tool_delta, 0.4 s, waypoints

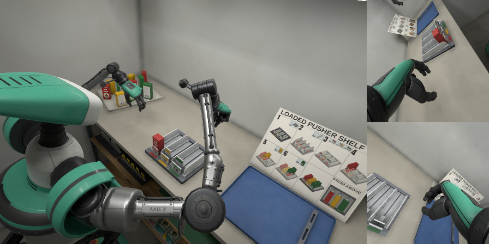R 139 492 647, -1 100 0, 70 1 72, 15, tips 16 32 124, 23 61 126, 7 62 125, -10 40 66, -21 39 60. L -217 625 952, 8 99 14, -88 0 47, 56, tips 15 -11 124, 24 -83 126, 6 -82 125, -10 -41 66, -21 -39 59. Base. Camera 772, 4 60 80, 100 -6 0

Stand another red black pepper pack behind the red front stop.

R500500500500500500501t500500500i500500500m500500500r500500500l500500499 L441636512495492479501t500500500i500500500m500500500r500500500l501500499 B500500500
